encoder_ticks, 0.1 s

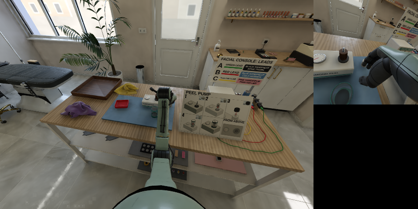R joints 2 36 97 -11 -93 39, 780 -31 110, 21 21 -95, 77 -64 3, 39, tips 19 27 149, 31 85 150, 8 85 150, -14 49 79. Torso joints 553. Camera 114 4 691, 75 3 -66, 4 -100 0
2067,2459,3156,1919,994,2489,39,19,27,149,31,85,150,8,85,150,-14,49,79,553

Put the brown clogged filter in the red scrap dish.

2060,2455,3191,1949,1001,2567,39,19,27,149,31,85,150,8,85,150,-14,49,80,553
